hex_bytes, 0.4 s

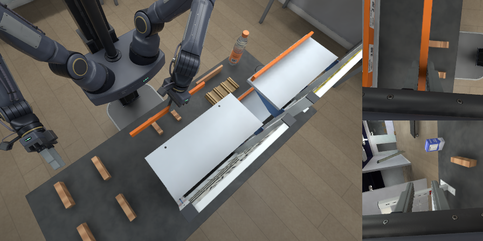R -388 618 80, 59 34 -73, -21 94 26, 29. L -23 663 324, -26 94 -21, -63 0 78, 12. Base. Camera 912, 3 93 37, 100 -4 0

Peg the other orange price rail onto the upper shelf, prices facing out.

800800800800800800BBD94B59A440800800800FFF800800800
